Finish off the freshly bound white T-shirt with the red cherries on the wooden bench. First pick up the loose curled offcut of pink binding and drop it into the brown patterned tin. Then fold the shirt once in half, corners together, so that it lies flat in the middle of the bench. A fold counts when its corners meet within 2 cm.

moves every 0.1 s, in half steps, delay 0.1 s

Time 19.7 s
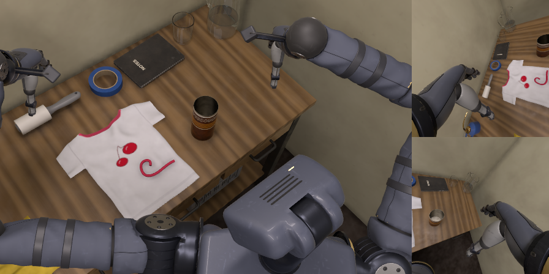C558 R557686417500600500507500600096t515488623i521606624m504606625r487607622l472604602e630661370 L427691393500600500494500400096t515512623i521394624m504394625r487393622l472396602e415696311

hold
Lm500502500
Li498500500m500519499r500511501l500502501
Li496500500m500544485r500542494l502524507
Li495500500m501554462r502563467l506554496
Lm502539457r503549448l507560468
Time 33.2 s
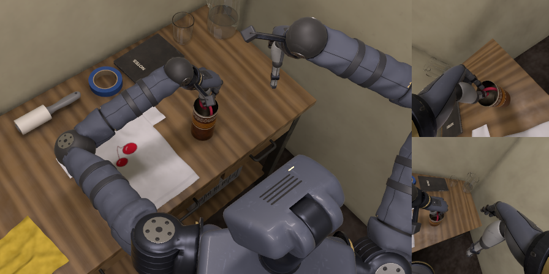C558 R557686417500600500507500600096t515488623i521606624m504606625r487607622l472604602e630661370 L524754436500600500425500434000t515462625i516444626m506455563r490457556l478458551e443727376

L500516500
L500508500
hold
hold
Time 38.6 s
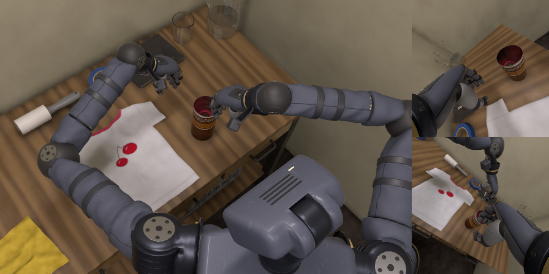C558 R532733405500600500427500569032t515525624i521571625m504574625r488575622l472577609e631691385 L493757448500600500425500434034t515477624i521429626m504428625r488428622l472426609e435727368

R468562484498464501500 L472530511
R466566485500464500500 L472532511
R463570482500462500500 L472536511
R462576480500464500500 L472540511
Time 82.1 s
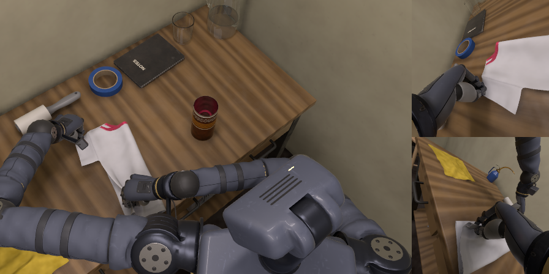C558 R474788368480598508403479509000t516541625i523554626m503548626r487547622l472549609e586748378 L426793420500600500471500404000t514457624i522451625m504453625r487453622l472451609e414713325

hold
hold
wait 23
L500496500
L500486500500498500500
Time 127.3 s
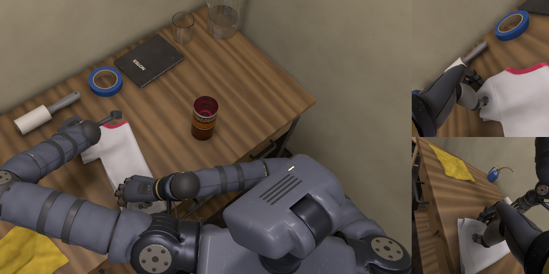C558 R474788367479598508403479509033t515523625i521570626m504571626r487571621l473573609e586748378 L430790419500600500564501423033t515477624i521429625m504429625r487429621l472427609e417702335

R482500487494502507500 L492492514
R478496483490504508500e489524483 L489486517
R476492481487506511500 L487482518
R481478484484508515500 L487476516
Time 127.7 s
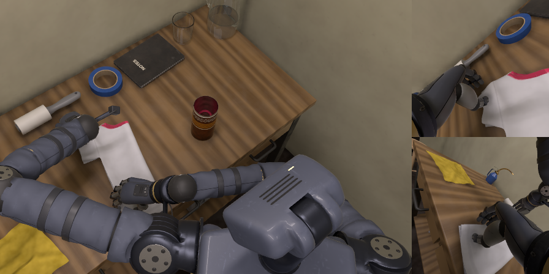C558 R470788364475597504404475513033t515523625i521570626m504571626r487571621l473573609e584750376 L428788422500600500564501423033t515477624i521429625m504429625r487429621l472427609e417701337

R488464492481508518500 L483470513500502500500
R501446502481508518500 L479456508500506500500
R514434509483508517500e527490515 L477446500500510500500
R530436523489506511500e538464532 L477440490500520500500
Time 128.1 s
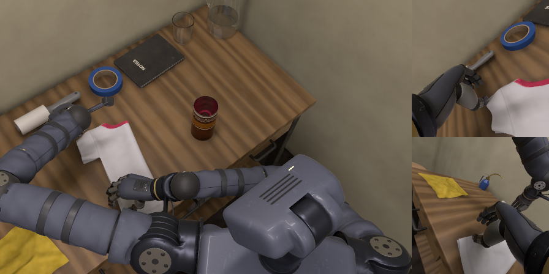C558 R468778362463592493409465523033t515523625i521570626m504571626r487571621l473573609e586754375 L424780424500600500562500421033t515477624i521429625m504429625r487429621l472427609e417701334

R543448535e545452539 L480444482500530500500e490626424
R545460539e547442540 L484452480500534500500e503614445
R544470537e547444533 L483458479498532501500e507576463
R543474535 L487458482498530501500
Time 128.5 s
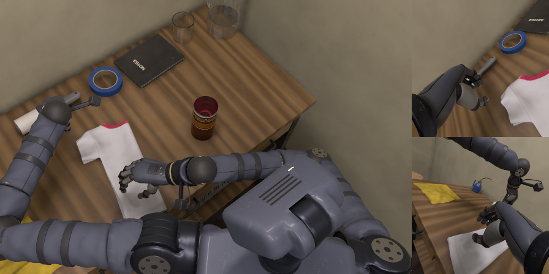C558 R477768369460591491411463526033t515523625i521570626m504571626r487571621l473573609e595745382 L420769421500600501544500410033t515477624i521429625m504429625r487429621l472427609e415722320

R540476532 L488460481498526501500
R537476529 L488462481500522500500
R534478528 L489466483500520500500
R531480525 L490470485500516500500
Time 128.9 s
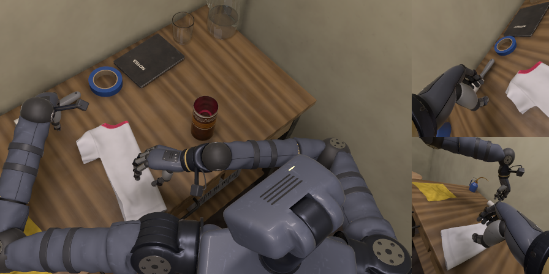C558 R485763376460591490411463526033t515523625i521570626m504571626r487571621l473573609e605737386 L417760417500600500526500403033t515477624i521429625m504429625r487429621l472427609e416731316

R526484522 L491474488500512500500
R516490515 L495482493
R508496505 L499492496
hold
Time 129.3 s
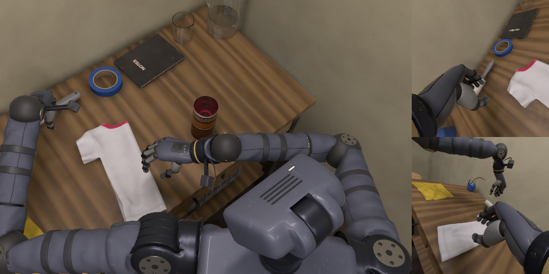C558 R490760380460591490411463526033t515523625i521570626m504571626r487571621l473573609e610733387 L416755415500600500519500402033t515477624i521429625m504429625r487429621l472427609e417732315

R500500500
hold
hold
L513516499500496500500t500496500i500505500m500504500r500504500l500505500
L526534496500492500500t500495500m500505500r500505500
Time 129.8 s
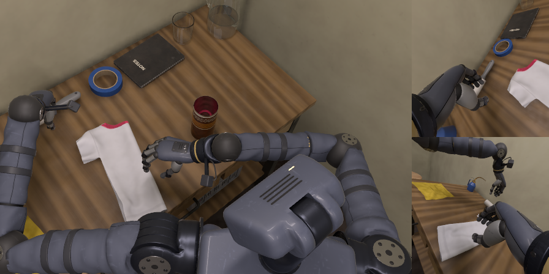C558 R490760380460591490411463526033t515523625i521570626m504571626r487571621l473573609e611733387 L416756415500600500519500402032t515477624i521430625m504430625r487429621l472427609e417732315

L537552496500484500500t500495500i500506500m500505500r500505500l500505500
L544562496498478501500t500496500i500505500m500505500r500505500l500505500
L547570493498476501500t500501500i500501500m500501500
L545572494500476500500t500495499i500503499m500502499e501504497
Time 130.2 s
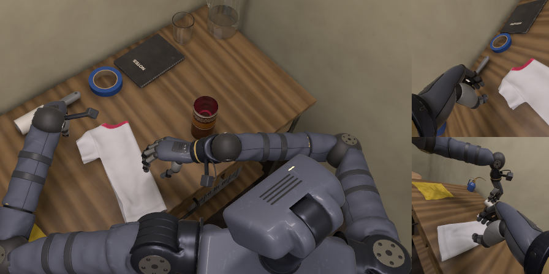C558 R490760380460591490411463526033t515523625i521570626m504571626r487571621l473573609e611733387 L424768414500600499532499405020t515471624i521437626m504436625r487436621l472434609e417735313

L537572496500482500500t500497500i500501500m500501500e500502500
L529568497500490500500t500495499i500503499m500502500e501504502
L521560498502494499500t501491497i500506498m500503499e503508501
L512552498t500501500i500499500m500501500
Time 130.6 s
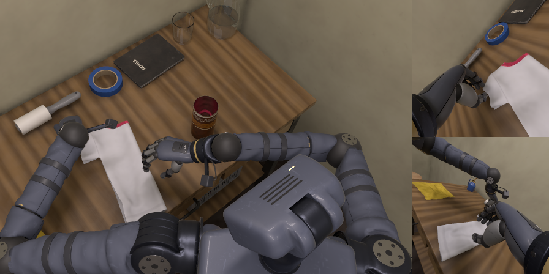C558 R490760380460591490411463526033t515523625i521570626m504571626r487571621l473573609e611733387 L432783413500600499543499410013t515467624i521439625m504438625r487437621l472435609e418736313

L506540498500500500500m500499500
L502530499t499505502
L500516500
L500506500t500506500i500495500m500495500r500495500l500494500
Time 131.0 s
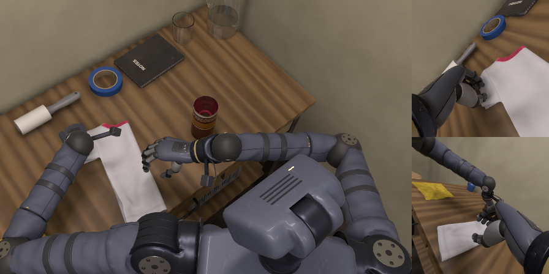C558 R490760380460591490411463526033t515523625i521570626m504571626r487571621l473573609e611733387 L433791413500600500543500410016t515469624i521438625m504438625r487437621l472435609e418738313

L500502500t500514500i500486500m500486500r500488500l500487500
Lt500518500i500482500m500483500r500482500l499483501
L498500501m500487500r500487500l500488500
Li500494500l501494500
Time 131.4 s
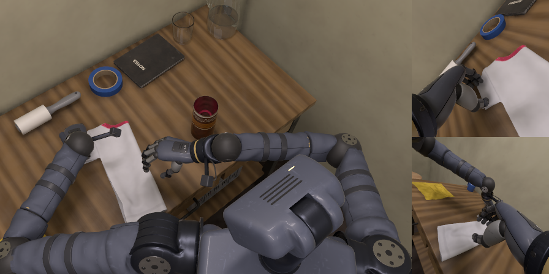C558 R490760380460591490411463526033t515523625i521570626m504571626r487571621l473573609e611733387 L433792413500600500543500410046t515484624i521422625m504422625r487422622l471420610e419739313

hold
hold
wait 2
L501500502
hold
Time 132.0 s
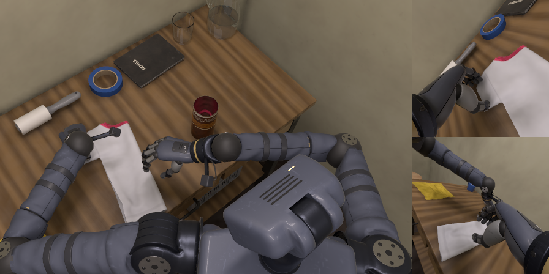C558 R490760380460591490411463526033t515523625i521570626m504571626r487571621l473573609e611733387 L433792413500600500543500410054t515488624i521419625m504419625r487419621l473416609e419739313

hold
hold
L499498503
hold
hold
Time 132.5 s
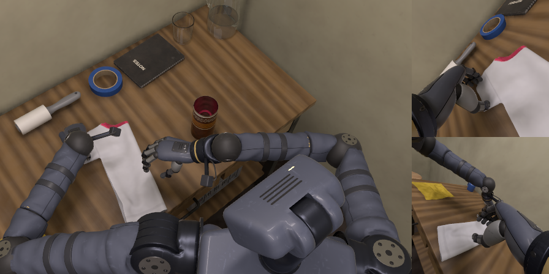C558 R490760380460591490411463526033t515523625i521570626m504571626r487571621l473573609e611733387 L432792413500600500543500410054t515488624i521419625m504419625r487419621l473416609e419739314

L501500502
hold
L499500503
hold
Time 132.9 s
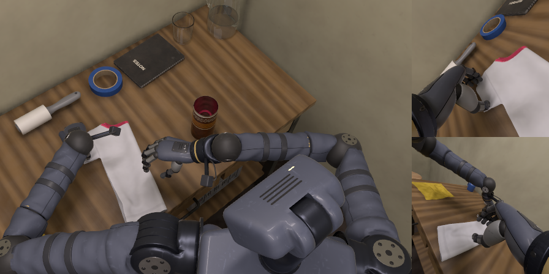C558 R490760380460591490411463526033t515523625i521570626m504571626r487571621l473573609e611733387 L432792414500600500543500410054t515488624i521419625m504419625r487419621l473416609e418738314

L499496503
L496480501
L494462500500502500500
L485454501500512500500
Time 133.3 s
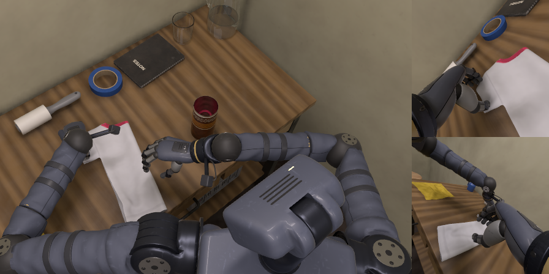C558 R490760380460591490411463526033t515523625i521570626m504571626r487571621l473573609e611733387 L432790414500600500543500410054t515488624i521419625m504419625r487419621l473416609e418738315

L475458503500524500500
L472466504500528500500
L472474504500526500500
L474480506500520500500
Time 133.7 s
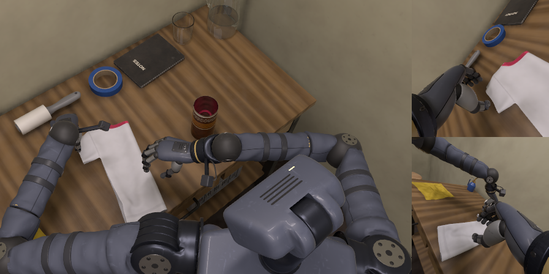C558 R490760380460591490411463526033t515523625i521570626m504571626r487571621l473573609e611733387 L427781415500600500530500405054t515488624i521419625m504419625r487419621l473416609e417735313

L478486504500514500500
L487492501
L496496500500502500500
hold
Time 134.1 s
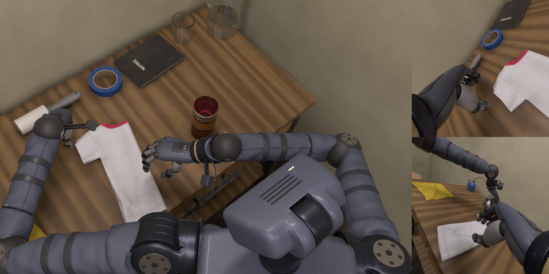C558 R490760380460591490411463526033t515523625i521570626m504571626r487571621l473573609e611733387 L423778416500600500519500402054t515488624i521419625m504419625r487419621l473416609e417734312

hold
L522502500
L548506501
L566510500e495484510
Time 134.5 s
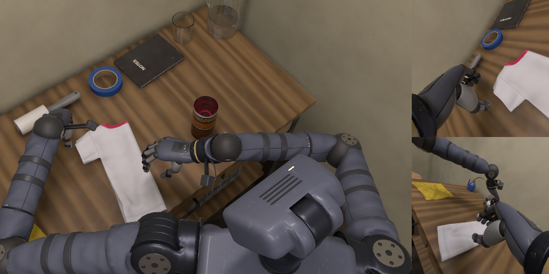C558 R490760380460591490411463526033t515523625i521570626m504571626r487571621l473573609e611733387 L424778416500600500519500402054t515488624i521419625m504419625r487419621l473416609e417734312

L577512500
L580518502
L576524503
L562532504
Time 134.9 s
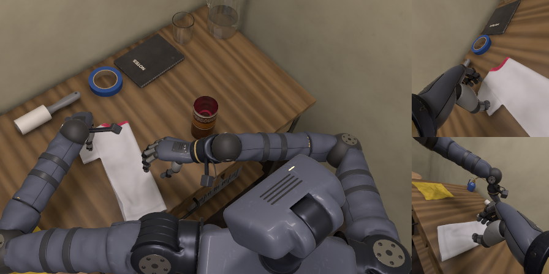C558 R490760380460591490411463526033t515523625i521570626m504571626r487571621l473573609e611733387 L440781416500600500519500402054t515488624i521419625m504419625r487419621l473416609e416730316

L544536502
L525534503e504516516
L511530502
L503518503
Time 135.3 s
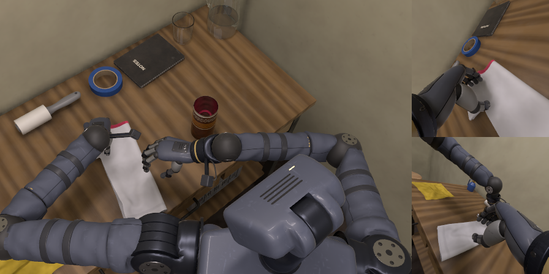C558 R490760380460591490411463526033t515523625i521570626m504571626r487571621l473573609e611733387 L450788416500600500519500402054t515488624i521419625m504419625r487419621l473416609e416728322

L501508502
L499506503
L498508505
L497506508
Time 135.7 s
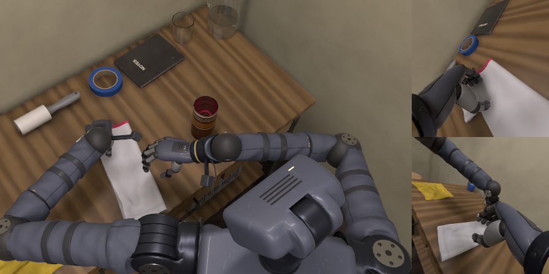C558 R490760380460591490411463526033t515523625i521570626m504571626r487571621l473573609e611733388 L450791417500600500519500402054t515488624i521419625m504419625r487419621l473416609e417732322

L497506510
L497506508
L497502510
L496500512
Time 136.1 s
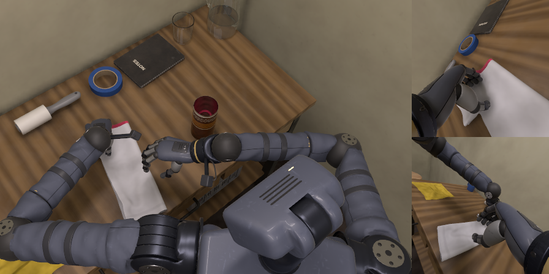C558 R490760380460591490411463526033t515523625i521570626m504571626r487571621l473573609e611733387 L450793419500600500519500402054t515488624i521419625m504419625r487419621l473416609e418735323

L495500515
L491500516
L492500518
L493500520
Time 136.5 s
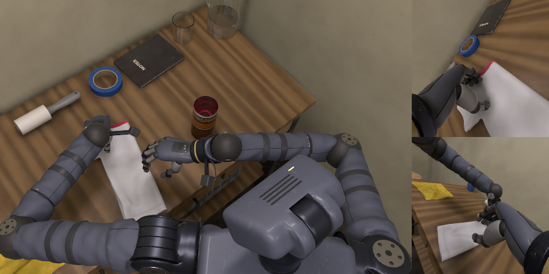C558 R490760380460591490411463526033t515523625i521570626m504571626r487571621l473573609e611733387 L448793422500600500519500402054t515488624i521419625m504419625r487419621l473416609e419737325

L494500517
L494500513
L497500510
L498494505
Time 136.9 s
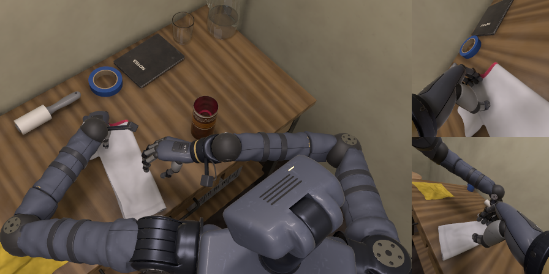C558 R490760380460591490411463526033t515523625i521570626m504571626r487571621l473573609e611733387 L447793426500600500519500402054t515488624i521419625m504419625r487419621l473416609e420740327

L498488501
hold
hold
L502500499
